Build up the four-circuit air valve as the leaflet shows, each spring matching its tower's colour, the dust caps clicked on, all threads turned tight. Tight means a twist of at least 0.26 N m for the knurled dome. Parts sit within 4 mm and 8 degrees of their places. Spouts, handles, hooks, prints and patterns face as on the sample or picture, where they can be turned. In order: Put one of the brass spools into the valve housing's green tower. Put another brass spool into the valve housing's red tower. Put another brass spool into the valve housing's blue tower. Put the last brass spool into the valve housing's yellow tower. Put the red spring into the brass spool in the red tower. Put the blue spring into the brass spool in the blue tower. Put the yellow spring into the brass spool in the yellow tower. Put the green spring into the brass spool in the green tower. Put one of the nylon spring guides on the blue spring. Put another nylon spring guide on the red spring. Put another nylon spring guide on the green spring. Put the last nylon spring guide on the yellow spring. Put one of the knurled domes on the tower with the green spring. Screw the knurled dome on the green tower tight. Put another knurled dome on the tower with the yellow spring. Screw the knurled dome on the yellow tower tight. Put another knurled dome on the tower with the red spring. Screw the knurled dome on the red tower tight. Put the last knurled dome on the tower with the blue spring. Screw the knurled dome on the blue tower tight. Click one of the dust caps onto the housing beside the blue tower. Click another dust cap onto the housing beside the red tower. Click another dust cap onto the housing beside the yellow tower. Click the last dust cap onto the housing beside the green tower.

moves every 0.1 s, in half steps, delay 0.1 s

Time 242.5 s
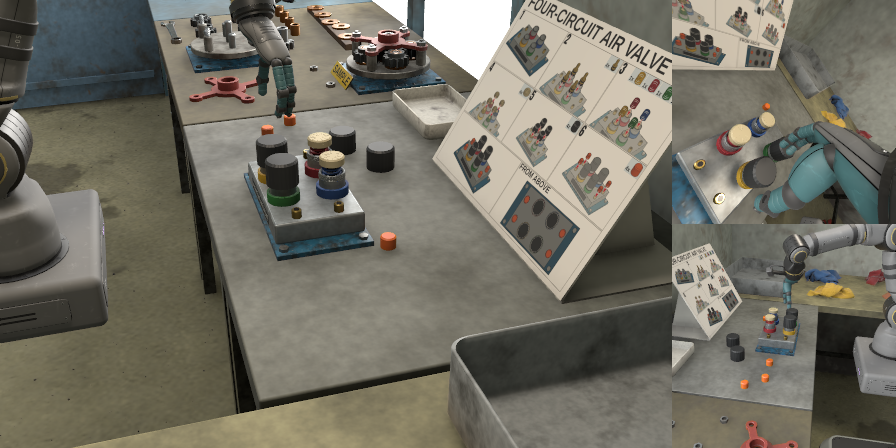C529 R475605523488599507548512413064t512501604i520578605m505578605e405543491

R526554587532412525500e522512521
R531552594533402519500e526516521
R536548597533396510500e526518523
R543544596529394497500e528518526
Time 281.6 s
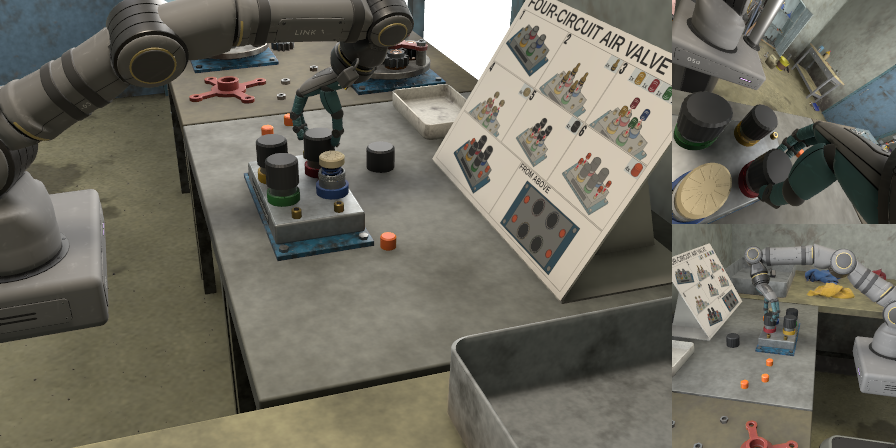C529 R490619522499600499421500561043t513510605i520566606m506565606e440571484

R500500498500616498500t500500499i500499500m500498499
R502500498500630500500t501513498i500495499m499492497
R502500498500636500500t502525495i499488497m499486496
R503498496502638500500t503533491i498483496m499483495
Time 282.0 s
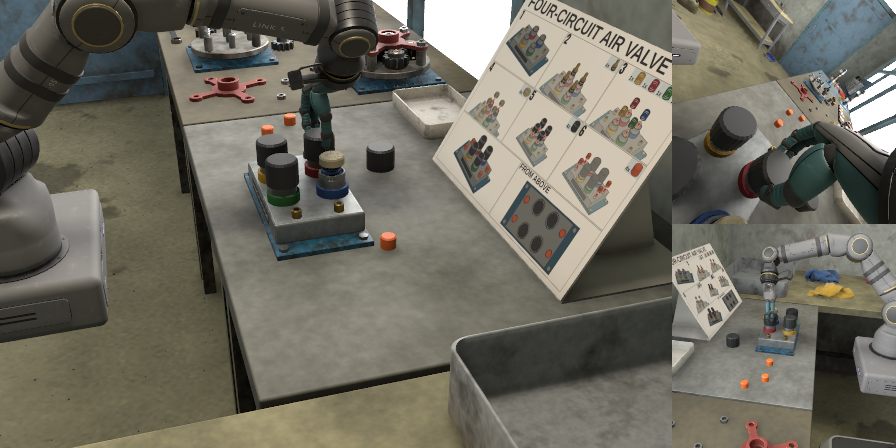C529 R491619522500600500474500597040t512511604i520564605m505564605e429558477

R501498496500640498500
R501498496500640498500t504534490i498484496m500483494
R501500496500636500500
R501500496500622500500m500483494
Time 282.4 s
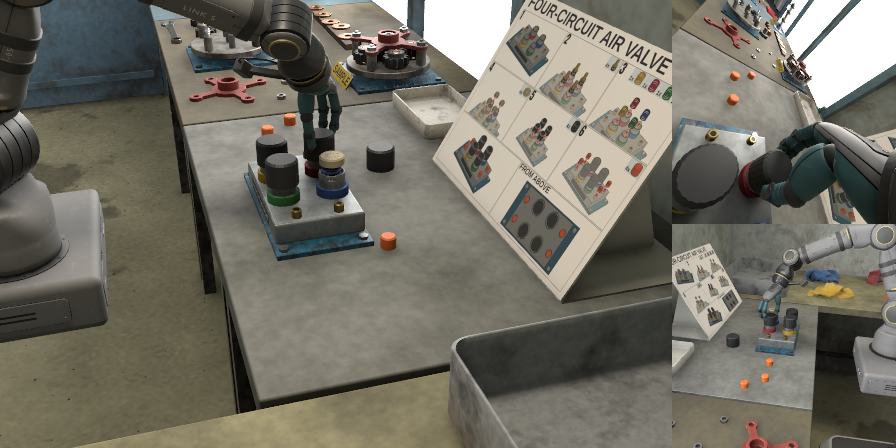C529 R491619522499600500553501585038t512512604i521563605m505563605e411545479

R499500496500606498500
R498500498500594498500e459490535
R498498500500588498500
R498498500500586500500
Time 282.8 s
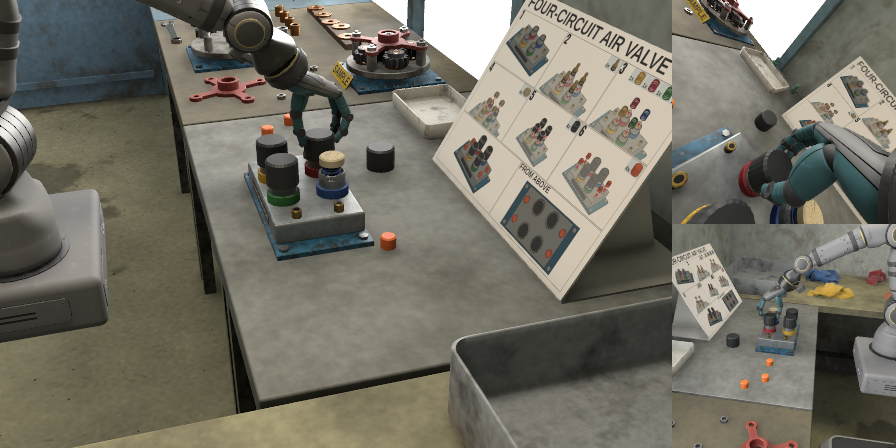C529 R491619521499600500593500537038t512513604i521564605m505564605e400541485

R500500500500588500500
R500500498498602500500
R500498498496616499500e529516550
R500498498496614499500t504531491i497482496m500481494
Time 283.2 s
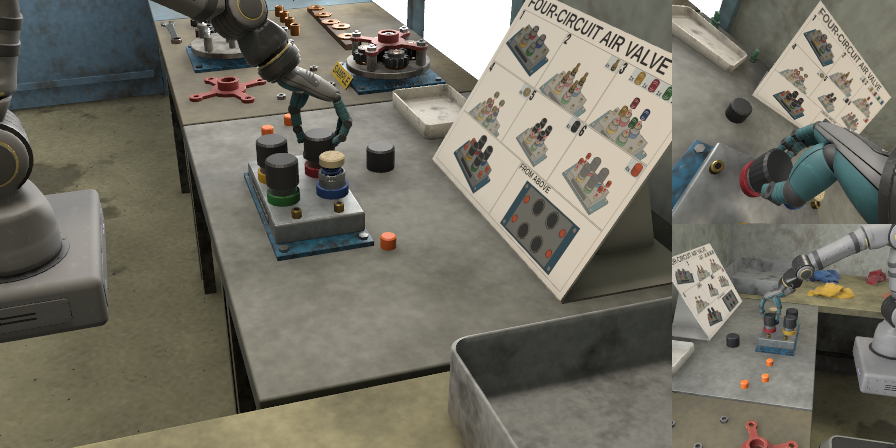C529 R491619521499600502599502483038t512513604i521564605m505564605e399541490

R500498500494600497500
R500498500496586499500
R500498500496580499500
R498498498498576500500t509532491
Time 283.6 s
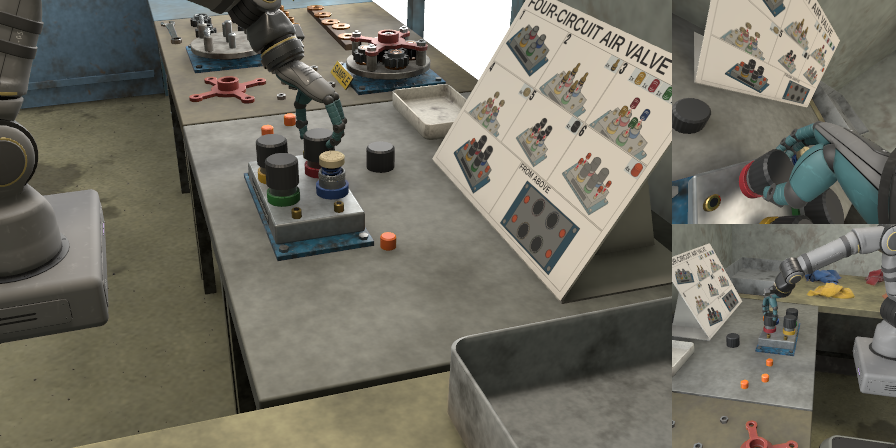C529 R491619521500600501573500432038t508513604i521563605m507564605e405545498

R498498498498574500500
R498498498500562502500t513532491
R496498499500548502500
R496498499500536502500t516533490m497480493
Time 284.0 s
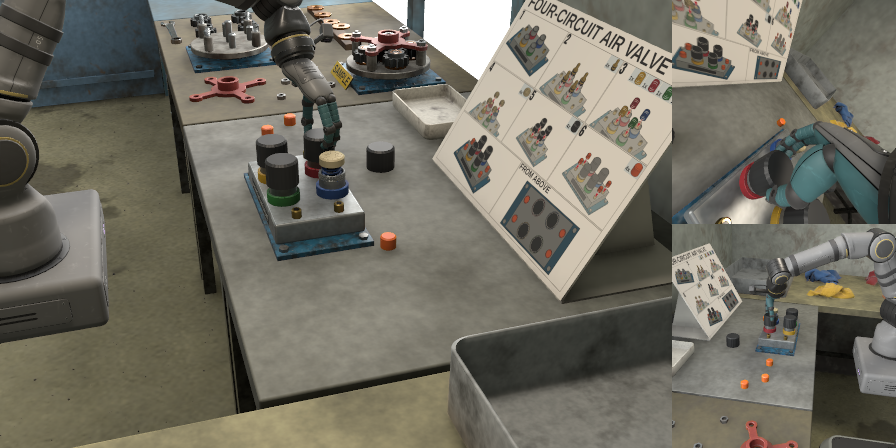C529 R491619521501600500542500409037t505513604i522562605m508564606e411550505

R498498498500498500500
R498498498t520532491
Rt521533490
hold
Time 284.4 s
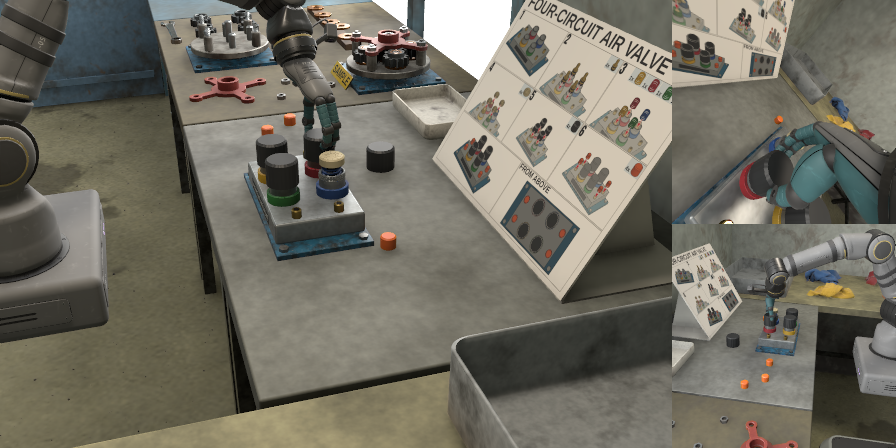C529 R491619521501600501540500408037t505513604i522562605m508564606e412551506

hold
R500498498500500500500t517530492i496486496m497483494
R500498498500500500500t508513499i498494499m498493498
R498498498500500500500t500499500i500501500m501500500
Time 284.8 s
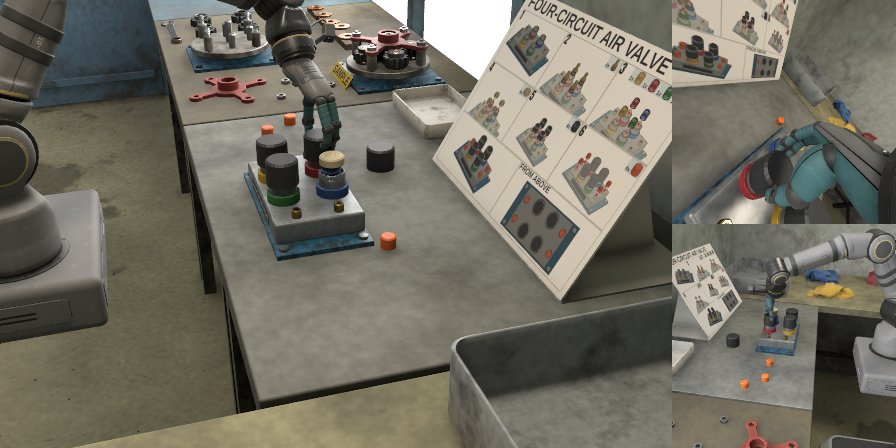C529 R491619521501600501542500409037t505513604i522562605m507564606e412550505

Rt500499500m501501500
Rt501499500i500502500m501502500
Rt501498500i500502500m500502500
R502500500t501496500i500504500m500504500
Rt504492500i499509500m499508500
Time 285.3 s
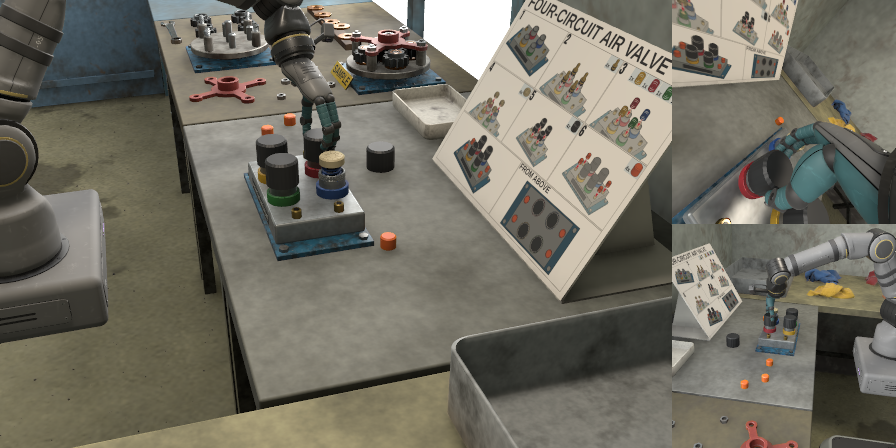C529 R491619521501600500542500409043t505510604i522565605m508567606e412550505

Rt506495501i498507500m498505500
Rt506498501
R500496498t504498501i499504500m499503500
R500492498t502496500i500506500m499505500
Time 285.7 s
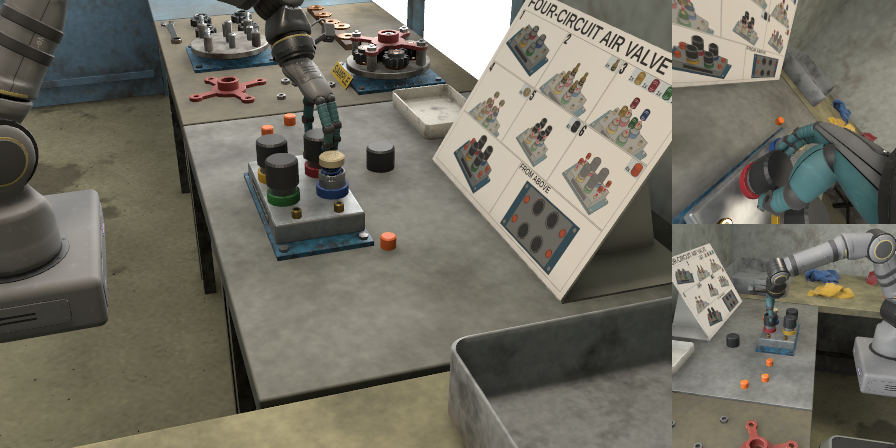C529 R491619521501600500542500409056t510504604i521572605m506573606e412550505

R500480498t501497500
R500466498i500502500
R500452498
R500444500
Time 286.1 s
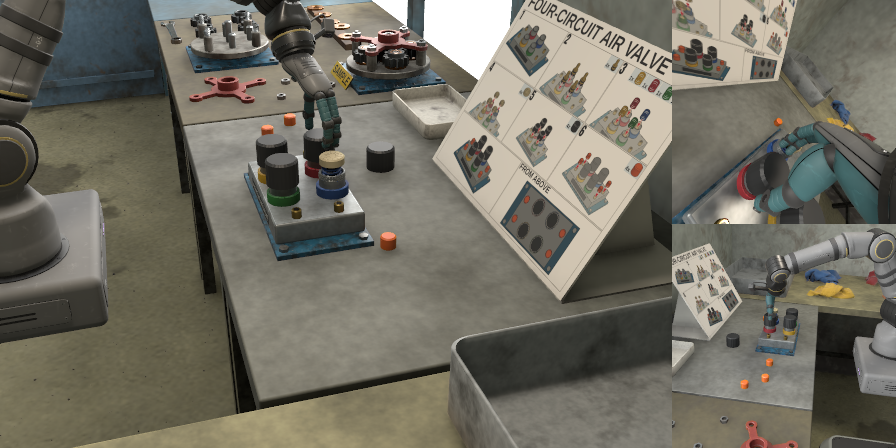C529 R491616521501600500542500409064t512501605i521578605m505577606e411550505

R500444498500500502500
R500454500
R500466498
R500480498500500502500
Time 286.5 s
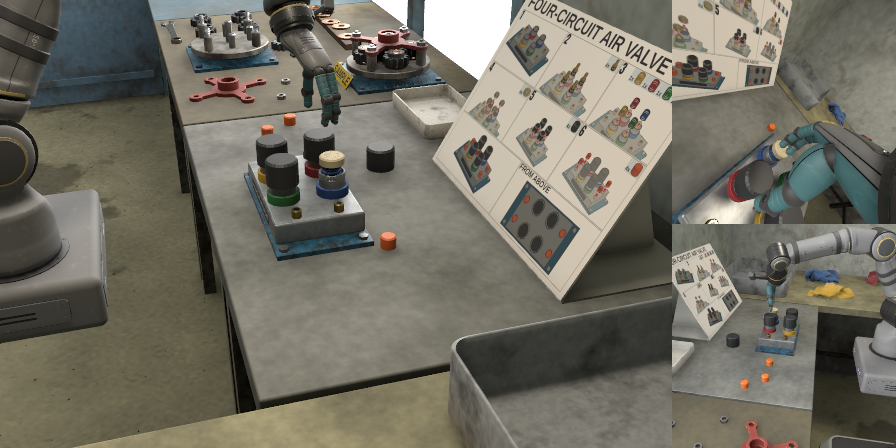C529 R491607521501600500542500409064t512501605i520578605m505577606e410549504

R502488498
hold
hold
hold
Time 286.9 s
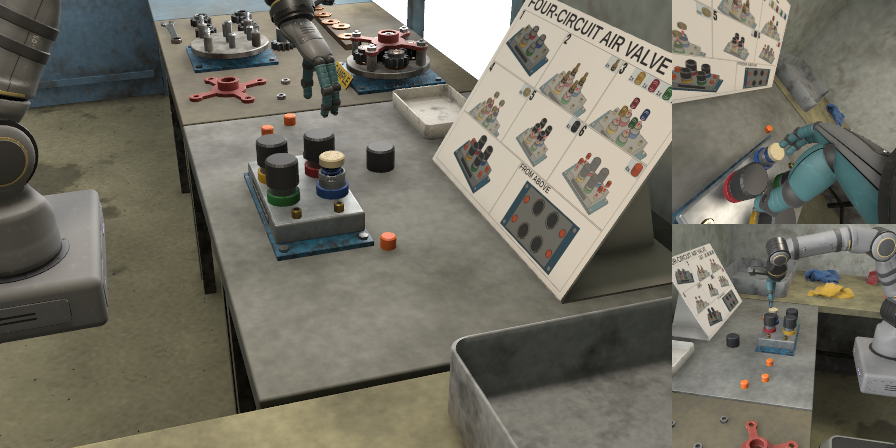C529 R491605521500600500542500409064t512501605i520578605m505577606e410549504

R502500500500498502500
R505506505503490505500
R513518517506476509500
R525532531510456514500
R536546546513434517500
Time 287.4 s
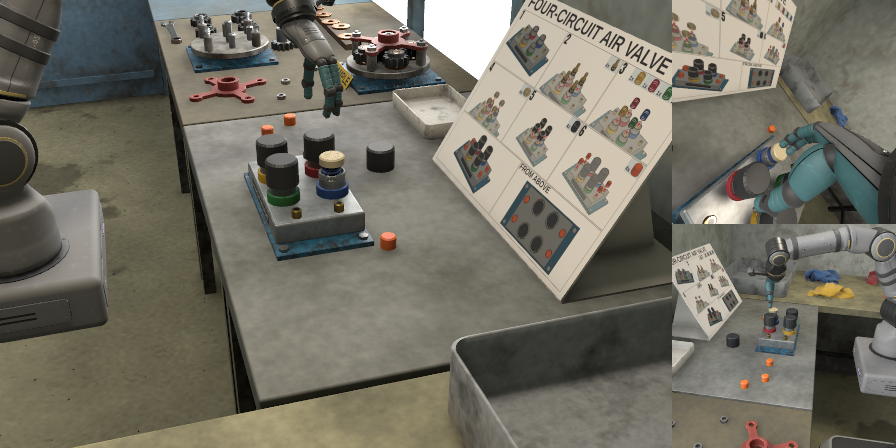C529 R491606522497600501547502412064t512501605i520578605m505577606e411549504

R544554557515416517500
R551556563516402513500e525514499
R556552568515394507500e527516499
R560546567513392496500e529516497
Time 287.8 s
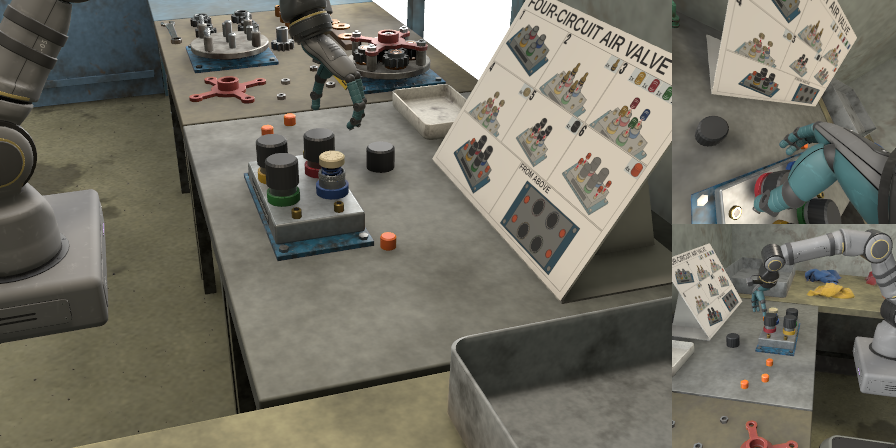C529 R498614531485599505579515440064t512501605i520578605m505577606e415551504

R562538561509398487500e530516494
R560528550506408479500e526516491
R556518539503422474500e522514492
R545512529501440474500e518510491
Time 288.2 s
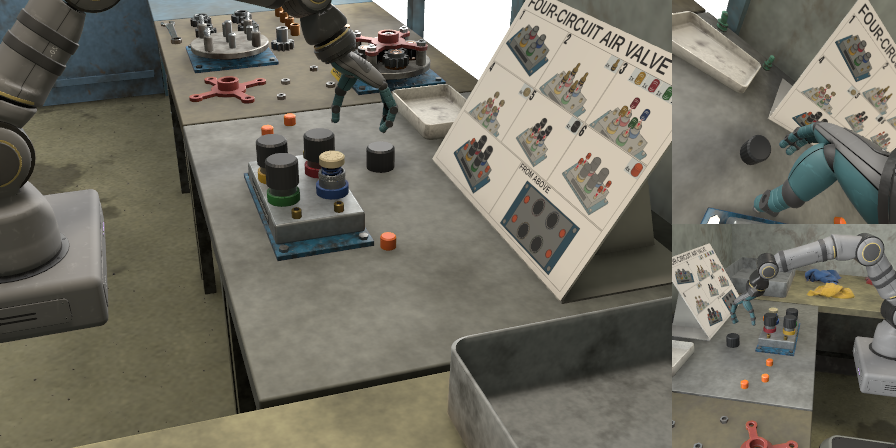C529 R508621542487599502599513496064t512501605i520578605m505577606e420554503

R533506517500458480500e513506494
R521504508500476488500
hold
hold
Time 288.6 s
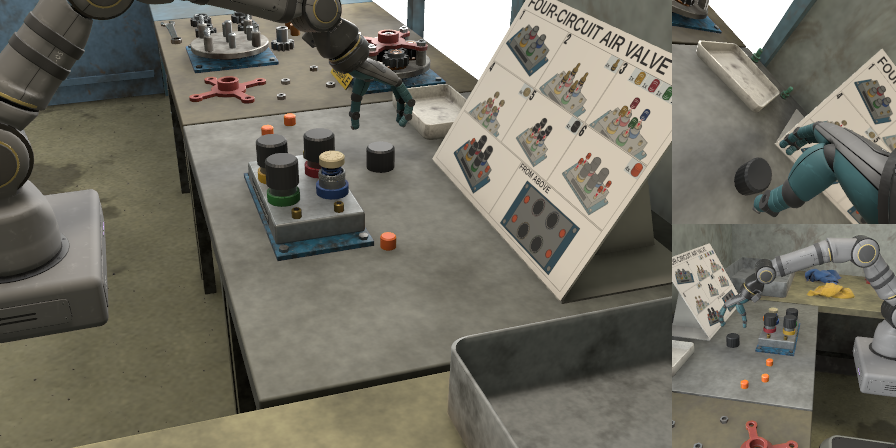C529 R515623546499600499597501525064t512501605i520578605m505577606e423556502

hold
hold
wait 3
R500512500
R502524500
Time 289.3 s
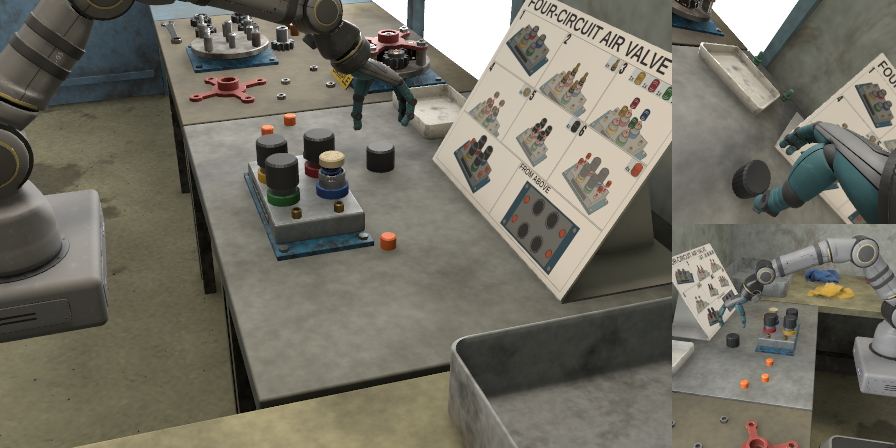C529 R515623546500600500596500526064t512501605i520578605m505577606e423556502

R502532500
R500530498
R500528498
R500526498
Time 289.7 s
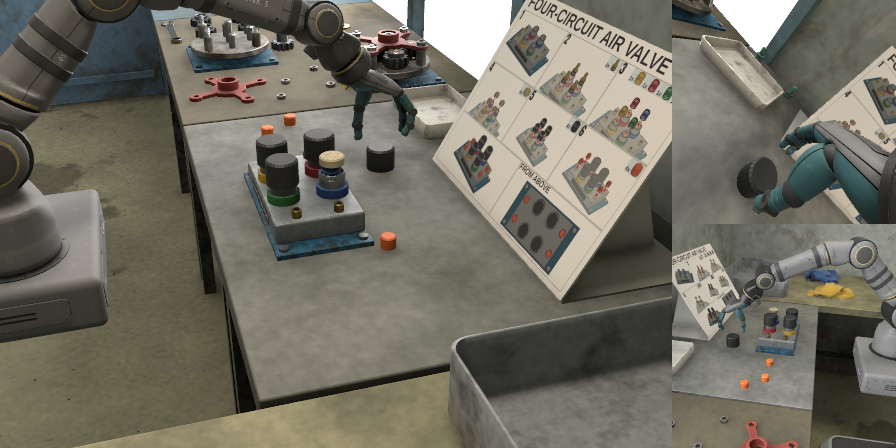C529 R515628546500600500596500526064t512501605i520578605m505577606e424557503

R500522500
R500514500
R500508500
hold
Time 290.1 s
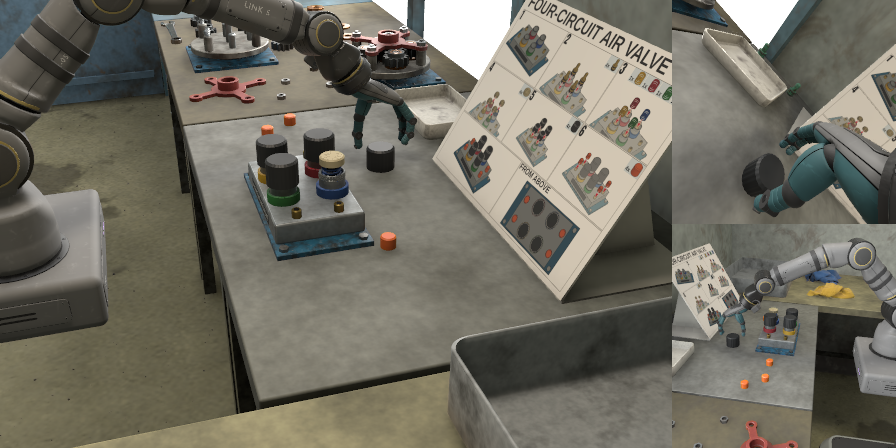C529 R515632546500600500596500526064t512501605i520578605m505577606e425558504

hold
hold
R500504498t500502500i500498500m500498500
R500510498t500504500i500496500m500496500
R500516498i500496500m500495500
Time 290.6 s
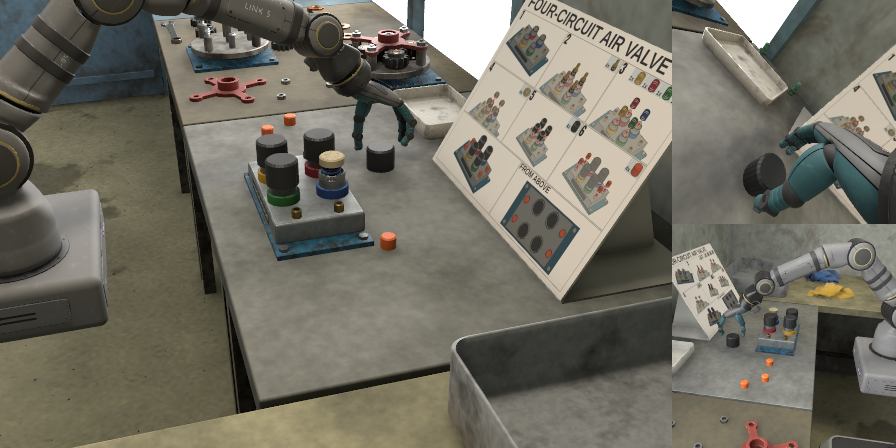C529 R515632546500600500596500526062t512502605i520577605m505577606e425558504

R500516498t500504500i500496500m500495500
R500514498t500504500i500495500m500495500
Rt500504500m500495500
R500504500t500504500i500495500m500495500
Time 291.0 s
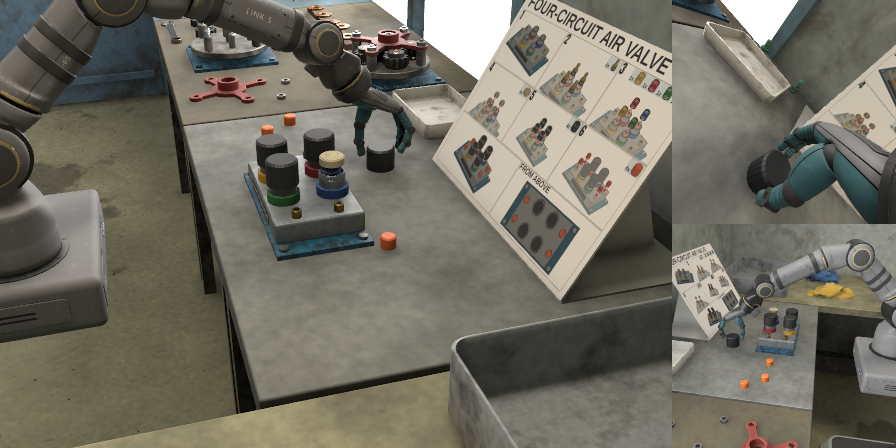C529 R515635546500600500596500526051t513506605i520571605m505570606e425559504

Rt500504500i500495500m500494500
Rt500504500i500495500m500494500
R500500498t500504500i500495500m500494500
Rt500499500i500494500m500499499
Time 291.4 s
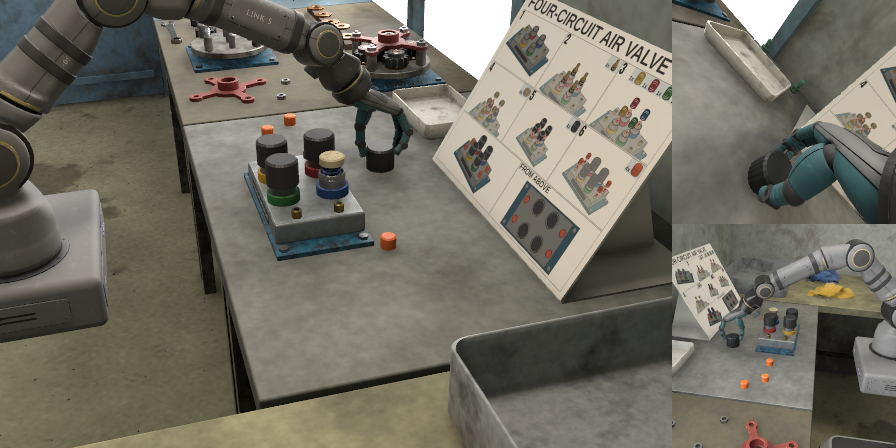C529 R515635546500600500596500526043t513509605i520565605m505565606e425559504

Ri500499500m500498499
Rt500506500i499499500m500496499
Rt501513499i499497499m500494499
Rt501516498i499494499m500493498
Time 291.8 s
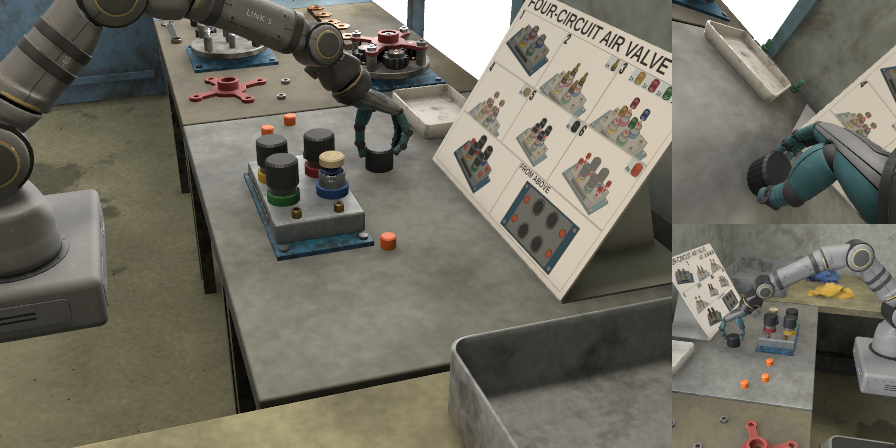C529 R515636546500600500596500526042t513509605i520563606m505563606e425559504

hold
R500494498t501515498i499493499m500491498
R500486498
R500470498500496500500
R499448496500486500500
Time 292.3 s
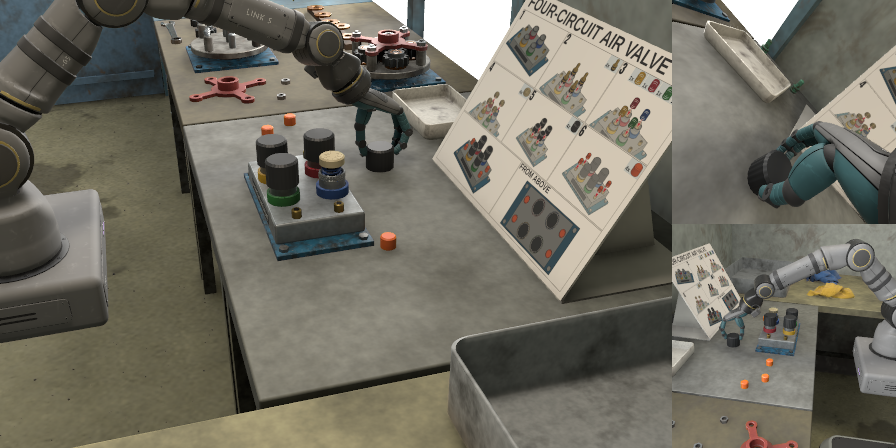C529 R515635546500600500596500526040t513510605i520563605m505563606e425559504

R493426484500472500500
R486408467502458500500
R476400444502448500500
R466406424500442500500
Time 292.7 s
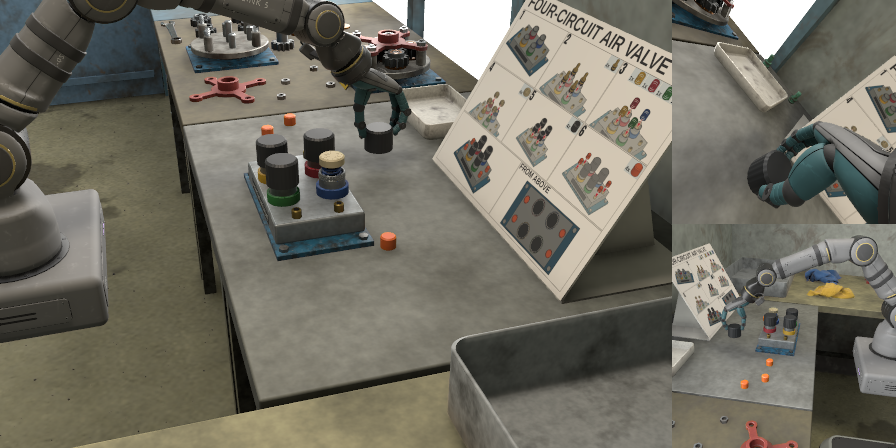C529 R514624544500600500592500539040t513510605i520563605m505563606e424555498

R457418406500440500500
R449434394500440500500
R447450386502440500500t499515498i500493499
R445462383502440502500
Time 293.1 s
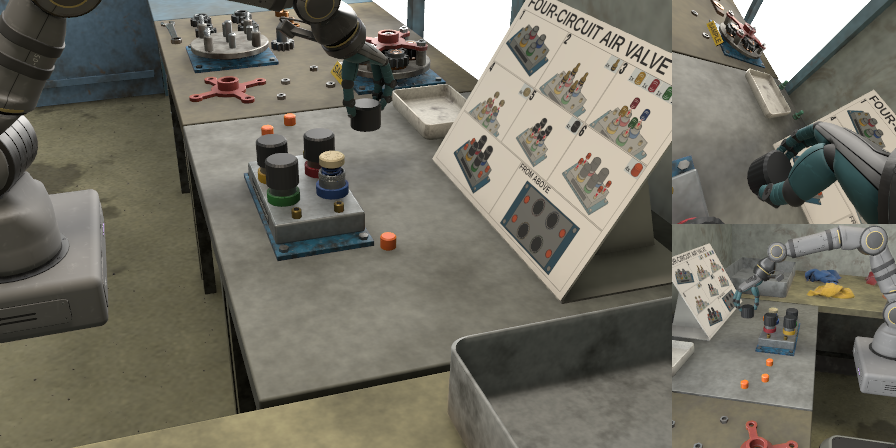C529 R508610530500600500574500567040t513510605i520563605m505563606e418549483

R448474390502440502500
R454490401500440502500
R462506421500446500500
R474520444500454502500
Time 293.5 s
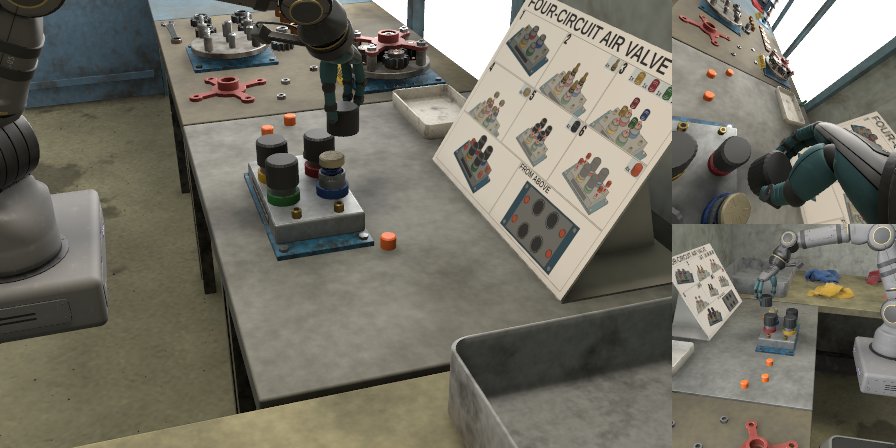C529 R499605511500600500547500588040t512510605i521563605m506563606e413547474

R486524467502468502500
R495520485t502515498
hold
hold
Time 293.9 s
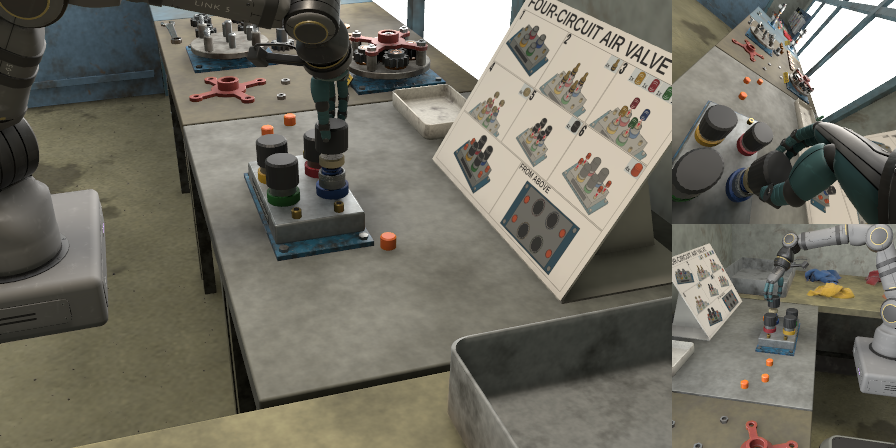C529 R495608504500600500526500596040t512510605i521563605m506563606e415548470

R500502500
hold
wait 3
R500502502
R499506504
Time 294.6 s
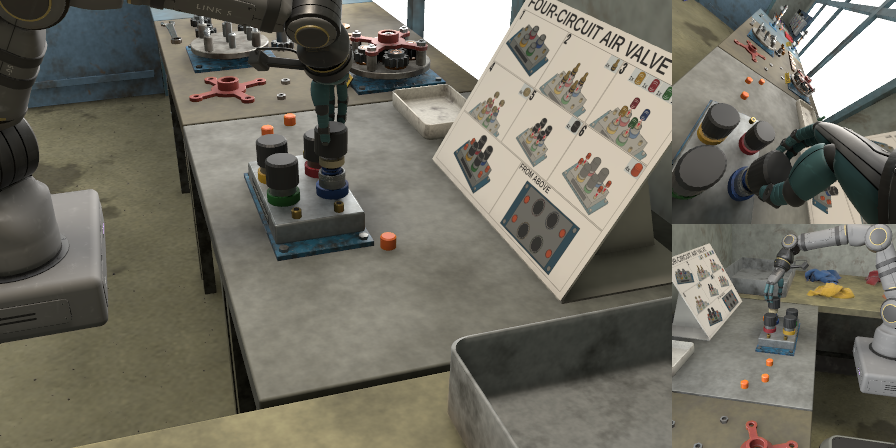C529 R495609504500600501526500597040t513510605i521563605m506563606e415549470

R501508504
R502512502
R502512500
R500514500
